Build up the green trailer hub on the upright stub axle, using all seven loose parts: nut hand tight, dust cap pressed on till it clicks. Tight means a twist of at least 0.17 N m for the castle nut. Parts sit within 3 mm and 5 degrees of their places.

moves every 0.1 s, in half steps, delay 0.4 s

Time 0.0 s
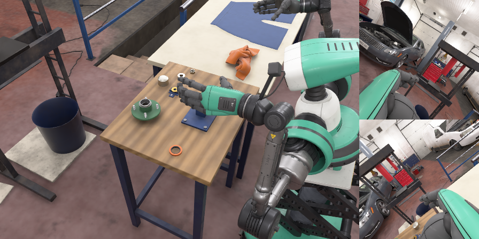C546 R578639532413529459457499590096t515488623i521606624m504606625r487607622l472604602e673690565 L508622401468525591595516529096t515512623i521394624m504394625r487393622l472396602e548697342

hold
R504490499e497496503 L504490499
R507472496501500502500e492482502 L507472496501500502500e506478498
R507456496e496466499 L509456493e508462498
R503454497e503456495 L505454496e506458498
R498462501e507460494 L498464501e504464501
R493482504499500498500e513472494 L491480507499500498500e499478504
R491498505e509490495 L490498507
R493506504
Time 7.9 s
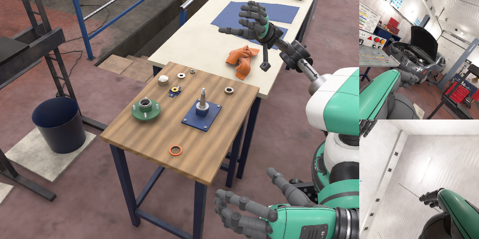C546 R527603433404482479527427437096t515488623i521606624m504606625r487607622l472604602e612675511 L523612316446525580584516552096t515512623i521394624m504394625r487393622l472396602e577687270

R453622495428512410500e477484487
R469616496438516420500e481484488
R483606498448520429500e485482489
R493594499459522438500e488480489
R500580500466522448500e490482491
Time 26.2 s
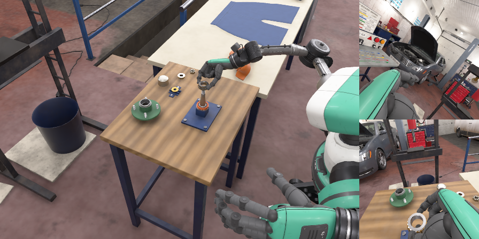C546 R518688479450572453431499572022t515521624i515572625m506545563r490542556l478542551e635677516 L523612316446525580584516552096t515512623i521394624m504394625r487393622l472396602e577687270

R501562501
R501544501
R500528500
R500520500
R501512501
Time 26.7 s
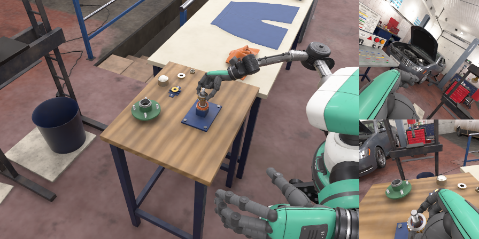C546 R518703479450572452431500572022t515521624i515572625m506545563r490542556l478542551e637681516 L523612316446525580584516552096t515512623i521394624m504394625r487393622l472396602e577687270

hold
hold
Rt502513497i502487497r500501500
R501496501t500504499i500496499
R503488503t500499500i500501500r500499500
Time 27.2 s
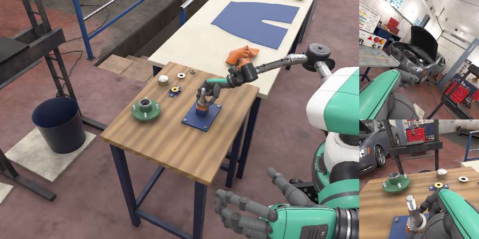C546 R518711479450572452431499572022t515521624i515572625m506545563r490542556l478542551e638682516 L523612316446525580584516552096t515512623i521394624m504394625r487393622l472396602e577687270

R506476505i500501500r500499500
R508450510501500499500t500498500i500502500
R501428511503498497500t500497500i500504500m500500501r500500501l500500501
R477414514503496497500t500493500i500508500m500499505r500500503l500498504
R451412515504494496500m500498507r500499503l500499503e441468500
R429424516504494496500m500499507r500499506l500499504e419458494
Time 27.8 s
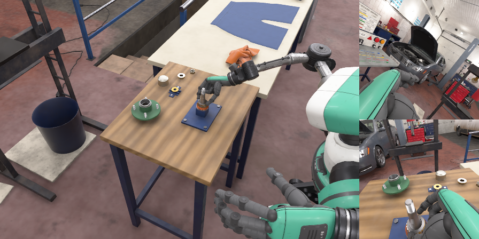C546 R519708480450572452431500572024t516520624i515573625m506545563r490542556l478542551e639682516 L523612316446525580584516552096t515512623i521394624m504394625r487393622l472396602e577687270

R412438517504494496500t500499500m500500506r500499505l500500503
R400460515504494496500r500500504l501498504
R396476514504496498500r500500502
R393496511504496498500m500500501r500500502l501499503
R393512511504496498500r500500502
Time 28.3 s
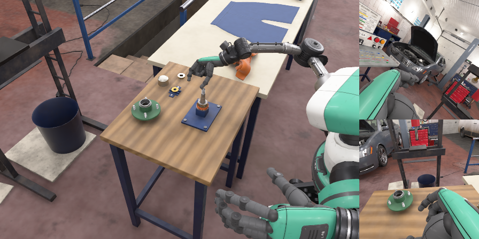C546 R507687483455576453428500569035t515512624i515581625m506543571r490541562l478540555e628675515 L523612316446525580584516552096t515512623i521394624m504394625r487393622l472396602e577687270

R397532509504496498500e408496452
R404552508506498497500
R419572503506498497500
R435586500504496498500
R456584498506496500500
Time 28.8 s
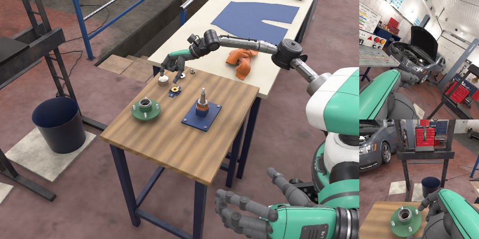C546 R479684486460579453424500565035t515512624i515581625m506543574r490540566l479539560e602670506 L523612316445525580584516552096t515512623i521394624m504394625r487393622l472396602e577687270

R474574498
R490546499503500500500
hold
hold
hold
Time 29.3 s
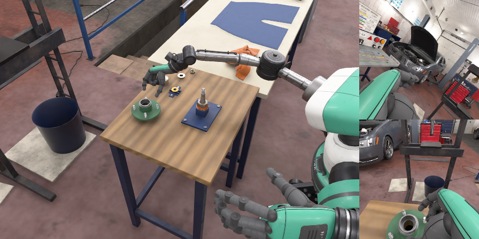C546 R462703485465582454421500561035t515512624i515581625m506543574r490540566l479539560e584675494 L523612316446525580584516552096t515512623i521394624m504394625r487393622l472396602e577687269

hold
Rt500498501i501504501m500500505
Rt500490501i503512501m499502521
Rt500482500i505518500m498523542
Rt500480498i506516499m500555543
Rt500486498i506511498m501553526
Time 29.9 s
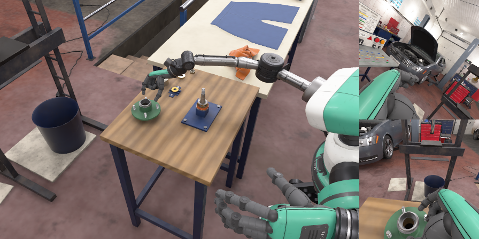C546 R461707485464582455421499561035t515512624i515581625m506543574r490540566l479539560e583678493 L523612316446525580584516552096t515512623i521394624m504394625r487393622l472396602e577687270

Ri504506498m502537507
Rm501516500
hold
R499502499t500502501i500499500m500497500
R493512496t500508501i500494500m500489500
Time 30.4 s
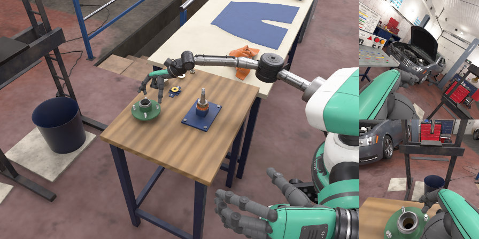C546 R461707485464582455421500561092t515490624i522603625m505590625r490540566l479539560e583678493 L523612316446525580584516552096t515512623i521394624m504394625r487393622l472396602e577687270

R487526491t500511501i500492499m500488500
R481536488t500513501i500494499m500488500
R481538488i500492499m500495500e482510481
R484534488i500496500m500495500
R488526489t500503498i500496500m500497500
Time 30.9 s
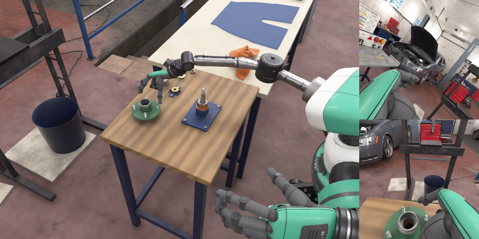C546 R461708485464582455421500562094t515490624i523598627m506600625r490540566l479539560e582678492 L523612316446525580584516552096t515512623i521394624m504394625r487393622l472396602e577687270

R494516495t500501500i500497500m500495500l500500499
R497506497t500515500i500490500m500490499r500500498l500501498
R500500500t500501500i501500500m500499500r500499500l501500500
Rt500512499i500496500m500496499r500500499l500500499
Rt500495499i500504500m500505500r500500501l500500501
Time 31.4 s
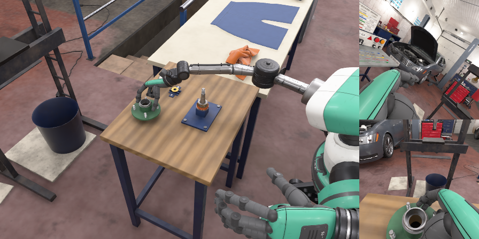C546 R457717482465582455421500561069t515504625i523588625m506588625r490540566l479539560e578682488 L523612316446525580584516552096t515512623i521394624m504394625r487393622l472396602e577687270

Ri500503500l500500501
Rt500493500
Rt500497500
Rt500506500i500496500m500495500
Rt500506500
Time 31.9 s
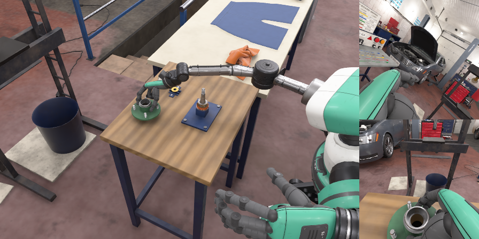C546 R456718481465582455421500561055t515513624i524583626m506582625r490540565l479539559e578682487 L523612316446525580584516552096t515512623i521394624m504394625r487393622l472396602e577687270

Rt500506500i500496500m500495500
Rt500505500i500495500m500495500
Ri500495500m500495500
Rt500499500i500495500m500495500
Ri500495500m500501500
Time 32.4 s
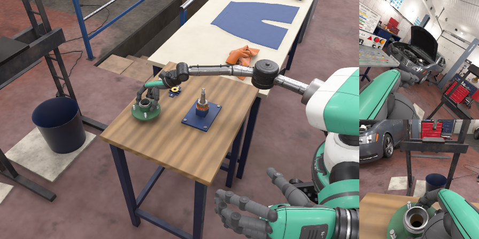C546 R456718482464582455421500562055t515512624i524582626m506582625r490540566l479539560e578682487 L523612316446525580584516552096t515512623i521394624m504394625r487393622l472396602e577687270

Rt500507499i500497499m500497499
Rt501523496i499491498m500490497r500500498l500500498
Rt503537491i498484497m500483496r500500497l501500497
Rt504540489i498481496m499481495r500500497
Rt504540488i498479495m499480494r500500497l501501497
Rr500500497
Rt504540487r500500497l500500498
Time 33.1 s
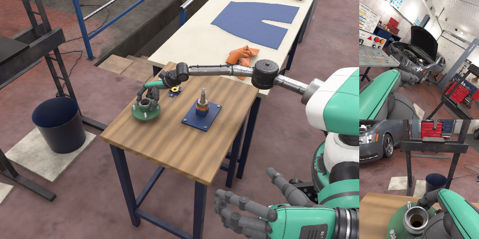C546 R456718481465582455421500561048t515514624i524576625m506578625r490540566l479539559e578682487 L523612316446525580584516552096t515512623i521394624m504394625r487393622l472396602e577687270

R500496500r500500497l500500498
R500488500
R500478500r500501497l500501498
R503468500
R508450500
